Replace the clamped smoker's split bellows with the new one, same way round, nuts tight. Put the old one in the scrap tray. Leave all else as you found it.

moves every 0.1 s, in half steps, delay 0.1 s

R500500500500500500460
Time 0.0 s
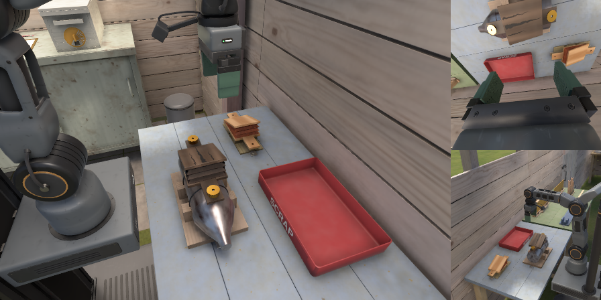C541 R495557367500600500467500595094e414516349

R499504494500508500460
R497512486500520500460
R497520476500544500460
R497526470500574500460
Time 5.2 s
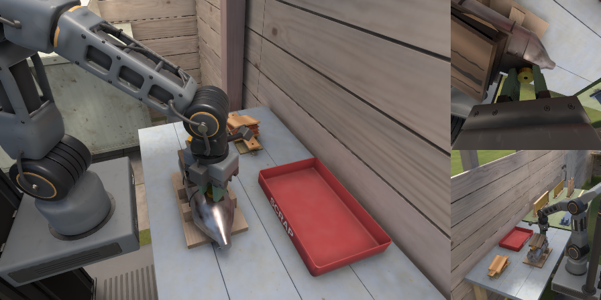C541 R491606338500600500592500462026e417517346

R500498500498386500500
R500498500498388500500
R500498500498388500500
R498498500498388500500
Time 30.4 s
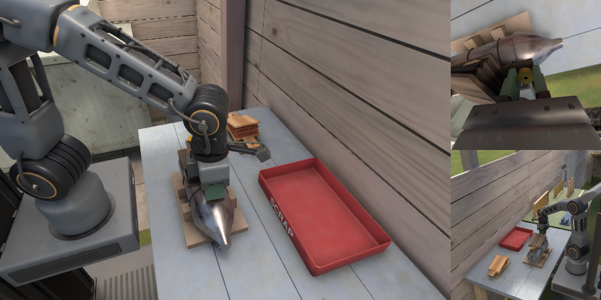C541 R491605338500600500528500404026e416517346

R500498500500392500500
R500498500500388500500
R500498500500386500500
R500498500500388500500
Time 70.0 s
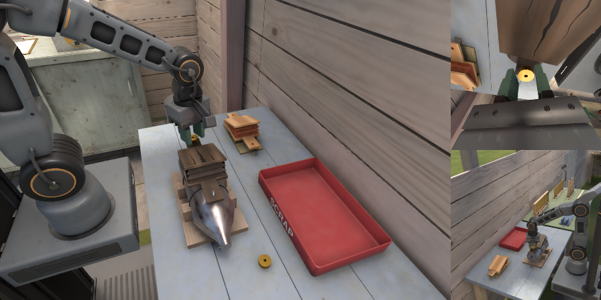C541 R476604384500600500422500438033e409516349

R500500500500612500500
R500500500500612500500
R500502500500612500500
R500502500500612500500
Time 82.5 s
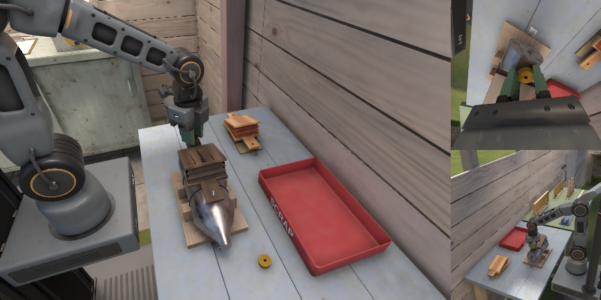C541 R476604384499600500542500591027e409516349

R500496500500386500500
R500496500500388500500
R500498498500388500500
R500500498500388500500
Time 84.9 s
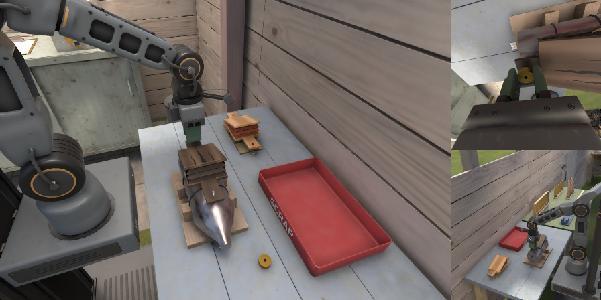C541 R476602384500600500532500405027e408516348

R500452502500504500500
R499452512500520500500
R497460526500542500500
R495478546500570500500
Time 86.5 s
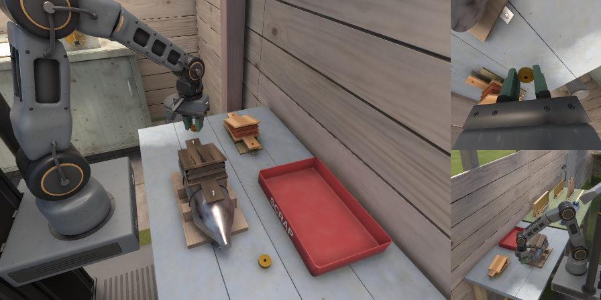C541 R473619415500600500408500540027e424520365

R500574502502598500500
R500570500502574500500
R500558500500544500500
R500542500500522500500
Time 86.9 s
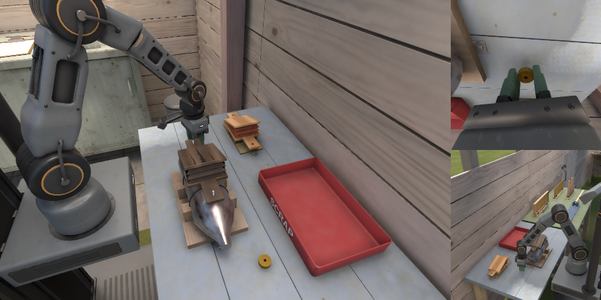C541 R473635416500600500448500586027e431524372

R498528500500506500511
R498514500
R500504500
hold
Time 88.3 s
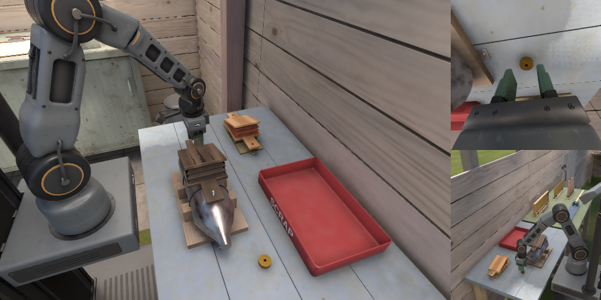C541 R473627415500600500474500597049e426521367

R503402470500586500500
R504408460500586500500
R508416446500586500500
R509426433500588502500
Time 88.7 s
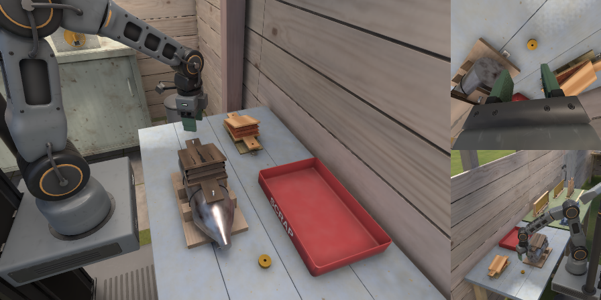C541 R473606408500600500537500593052e416517356

R508448420500588502500
R509470414500584500500
R508500420498574500500
R507528436498560500500
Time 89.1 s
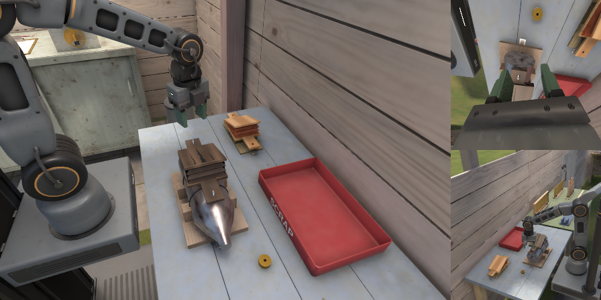C541 R475596393500600501581500559052e409516349

R504550462500538500500
R502556484
R500548496498502500500
R500534500498500500460
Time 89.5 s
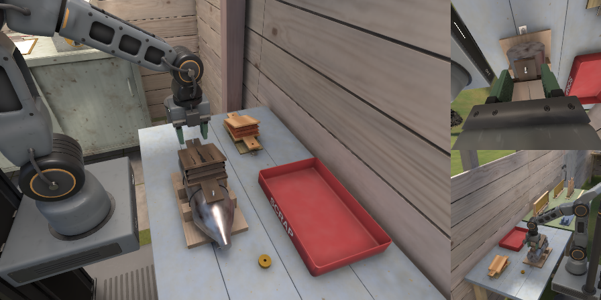C541 R476605384500600501595500532052e409516349

R500518500500500500460
R500506500500498500460
hold
R500500500500500500460
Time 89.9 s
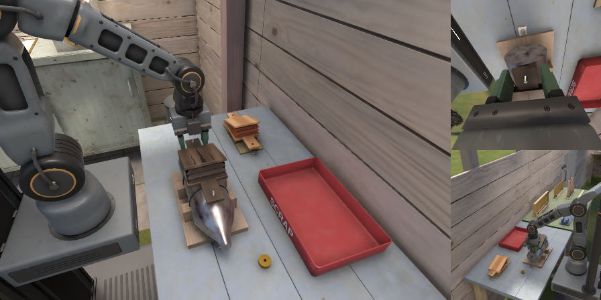C541 R476610384500600500595500533047e412516350

R500500500500500500461
hold
hold
R500488500
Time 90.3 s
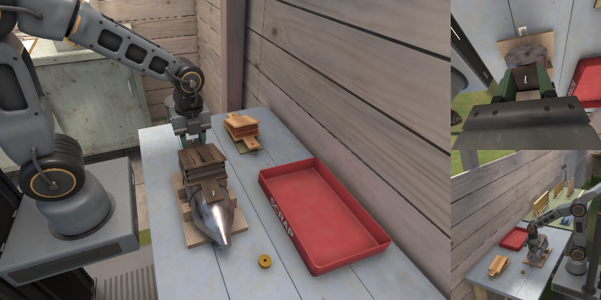C541 R476610384500600500594500533038e412516350

R500478500
R500470500
R500466500
R502464500
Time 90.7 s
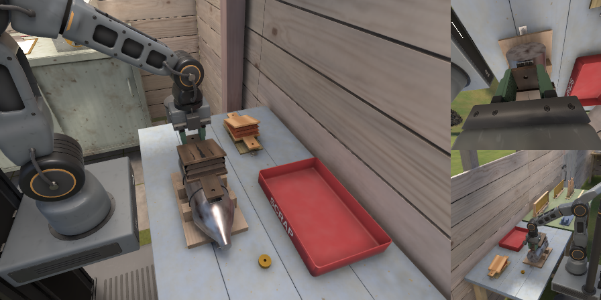C541 R476605384500600500594500533038e410516349

R506464499
R527474495
R555484492500502500500
R584496487
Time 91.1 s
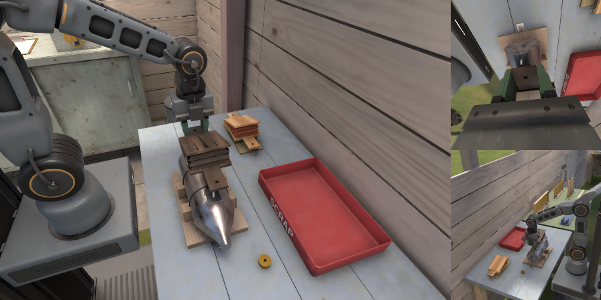C541 R480599383500600501594500533038e409516349

R600504484
R608508483500500500500
R611510481
R611514481500502498500
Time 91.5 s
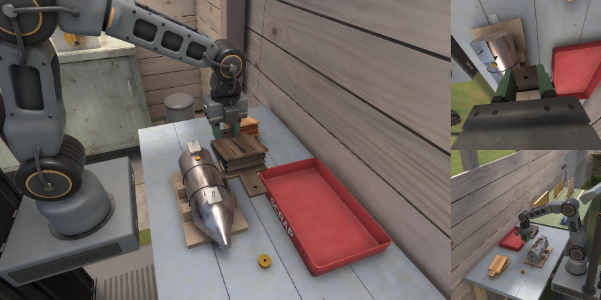C541 R501599380498600502595501532038e425518354

R606514483500502498500
R606516483
R608518483500502498500
R606528483
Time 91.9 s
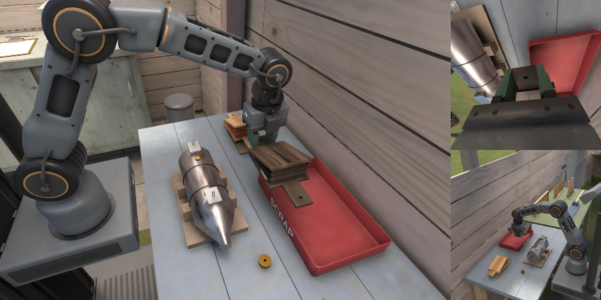C541 R527603376498600503595501531038e449530356

R598538486
R578558488
R555572492
R531564495
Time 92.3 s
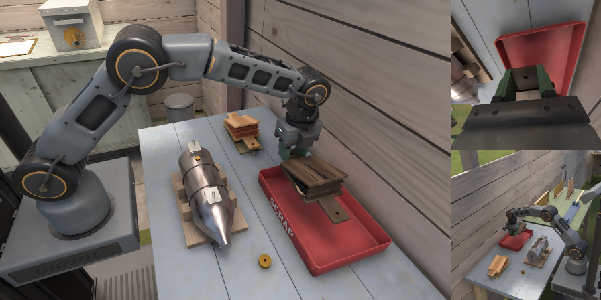C541 R543613373498600503595501531038e462540357

R512544499
R502522500
hold
hold
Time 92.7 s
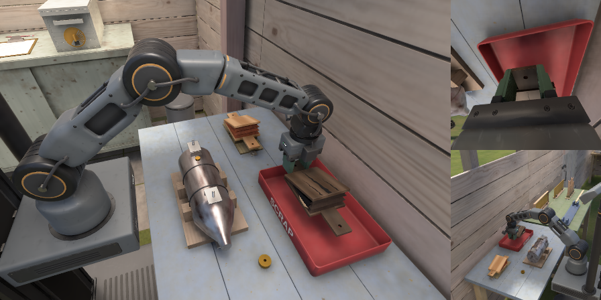C541 R546622373499600503595500531038e467546357

R500498500
R500500500
R500508500
R500520500
R500540500
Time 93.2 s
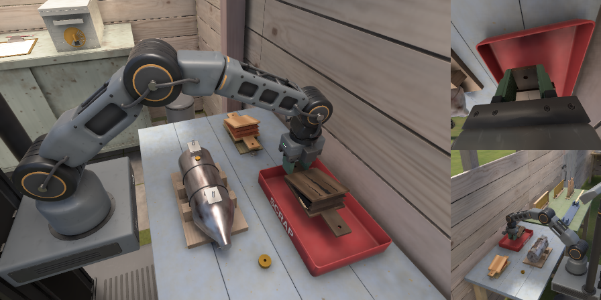C541 R546623373499600503595500531038e467547357

R500554500
R500556500
R500550500
R500538500
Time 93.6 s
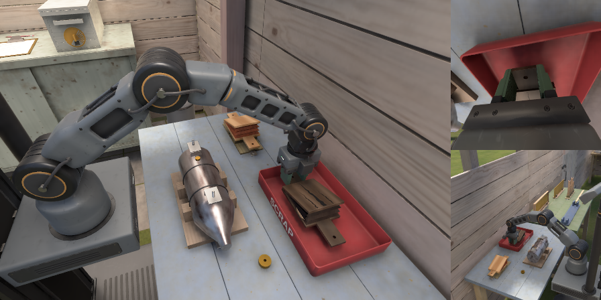C541 R546635373499600503595500531038e470551358

R500526500
R498516500
R498512498500502500514
hold
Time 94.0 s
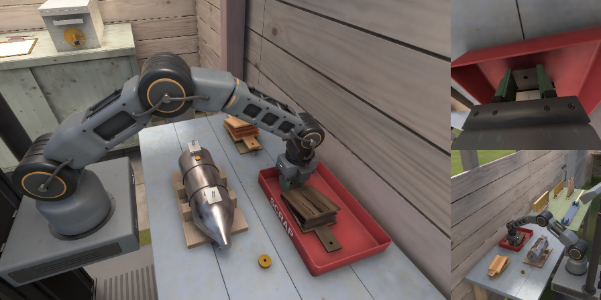C541 R546640373499600503595500531038e471553358

hold
R500502500
hold
hold
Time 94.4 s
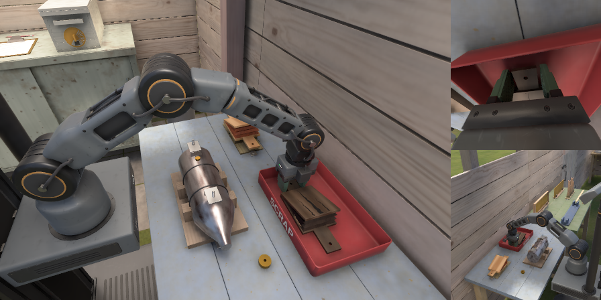C541 R546640373499600503595500530052e472553358

hold
hold
R500484500
R500464500500500500504
R497440506
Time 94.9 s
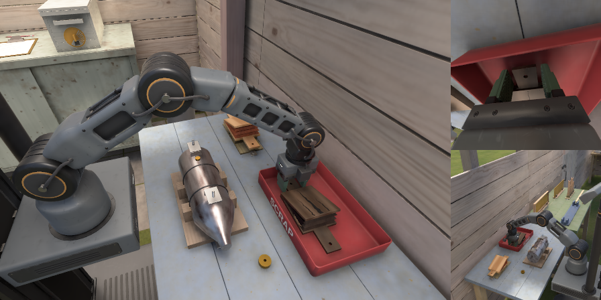C541 R546637373499600503595500530052e471552358

R493426513
R485418531500498500500
R477418550
R469430571
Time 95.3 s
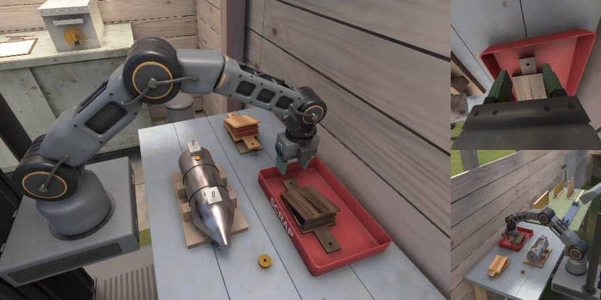C541 R544622378499600503595500531056e466546359

R461446582
R458464590498500500500
R456478596
R453492600
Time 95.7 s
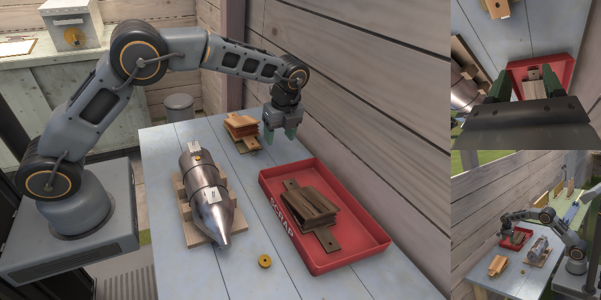C541 R535611396500600502595500531056e459540365

R454500598500498500500
R456510596
R456516598
R454520598498500500500
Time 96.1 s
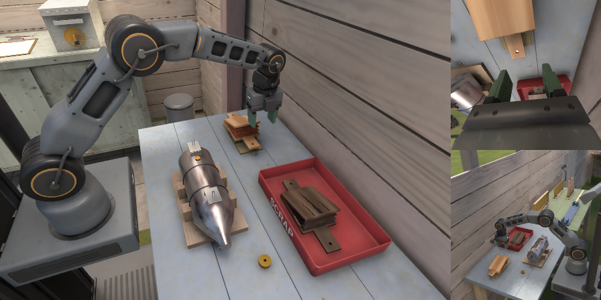C541 R524612420500600501595500532056e455540376

R454522596
R456524596
R456524594
R454526596500498500500
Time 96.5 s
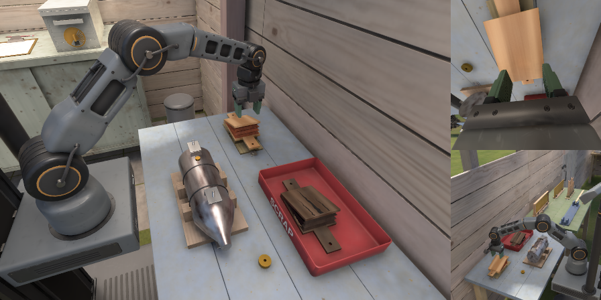C541 R516617438500600500595500532056e453544384

R456528592
R464526579
R474522560
R482518536
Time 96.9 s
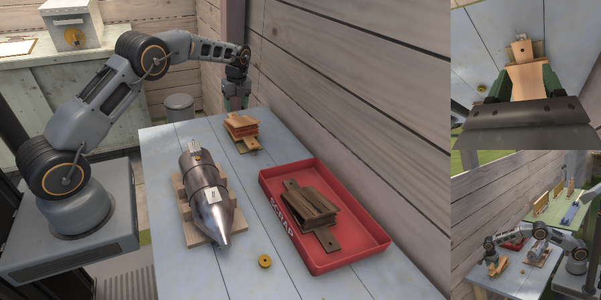C541 R507622456500600500595500532056e451552395

R490514519
R497506508
R500502502
hold
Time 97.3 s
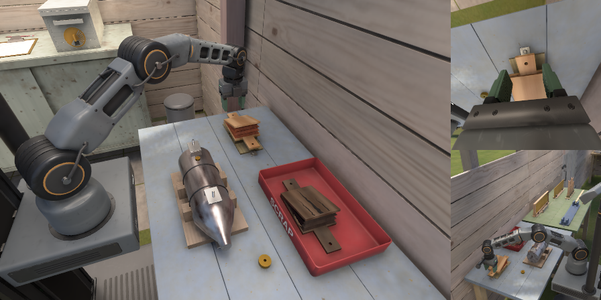C541 R505625460500600500595500532056e451555398

hold
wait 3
R500512500
R502526500
R502540498
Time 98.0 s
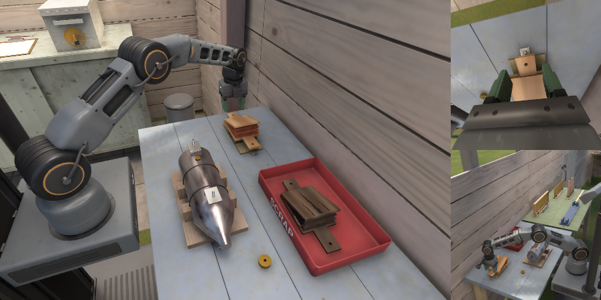C541 R505626460500600500595500532056e451556398

R502544498
R500538498
R500524500
R500510500
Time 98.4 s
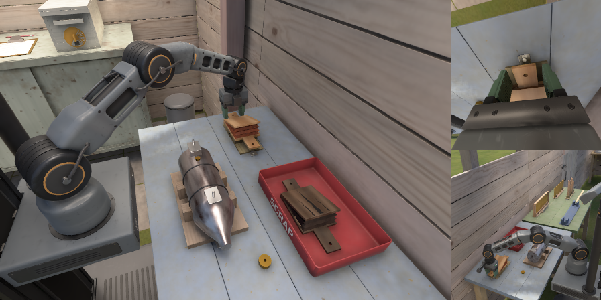C541 R505635460500600500595500532056e452559399

hold
R500500500
R500500500500500500460
R500500500500500500460
R500500500500500500460
R500500500500500500460
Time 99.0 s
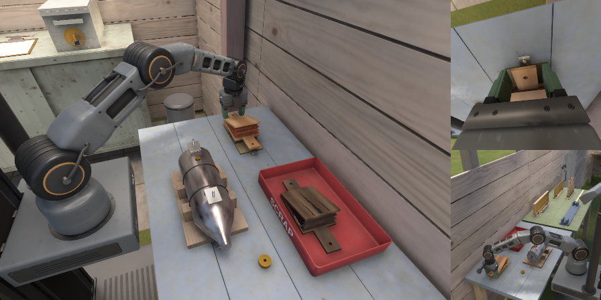C541 R505635460500600500595500532055e452559399

R500500500500500500460
R500500500500500500461
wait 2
R500494500
R500486500
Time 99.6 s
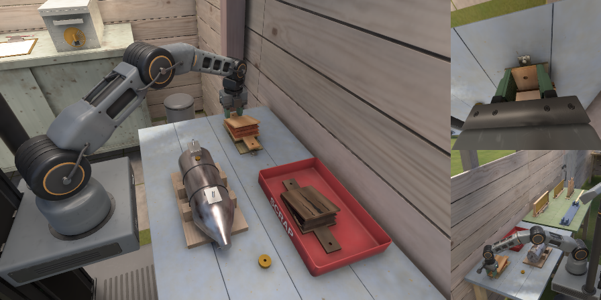C541 R505635460500600500595500532038e452559399

R500468498
R500452498
R500438500
R500434500
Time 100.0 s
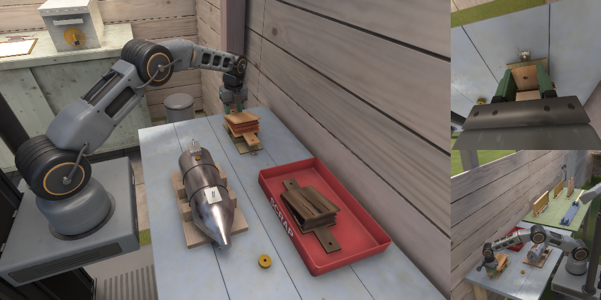C541 R505630460500600501595500532038e452557398

R500446500
R500464500
R500484500
hold
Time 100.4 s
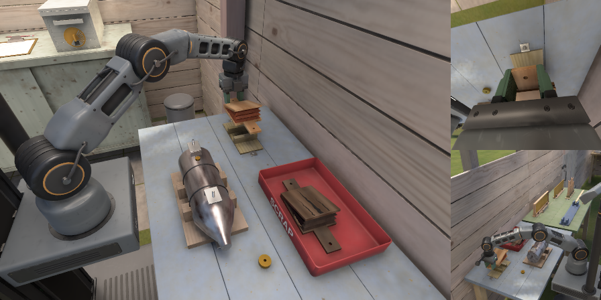C541 R505619460500600501595500532038e450554397

hold
hold
R498482496
R495464489
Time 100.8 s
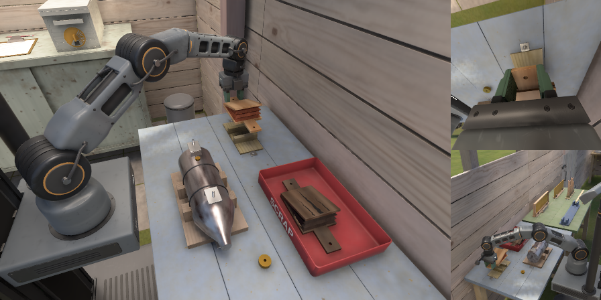C541 R505618460500600500595500532038e450554397

R489444469
R479438446498500500500
R472442425
R467454412
